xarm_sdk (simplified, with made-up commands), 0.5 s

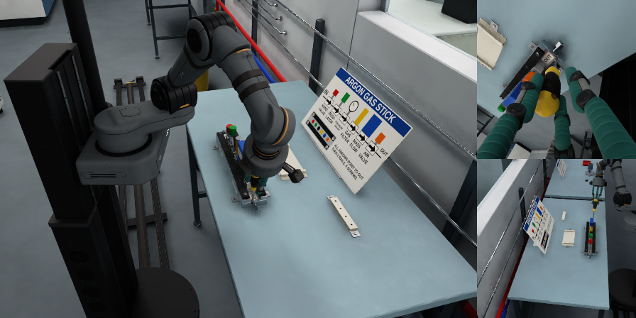R 426 -93 175, -7 48 -88, 14 -87 -48, 37. Base. Camera 384 -911 846, -1 81 -59, 100 1 0
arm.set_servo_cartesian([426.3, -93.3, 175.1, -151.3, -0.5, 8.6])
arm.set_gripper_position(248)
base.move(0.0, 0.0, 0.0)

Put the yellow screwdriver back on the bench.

arm.set_servo_cartesian([429.3, -109.3, 148.5, -154.6, -0.4, 8.7])
arm.set_gripper_position(189)
base.move(0.0, 0.1, 0.0)
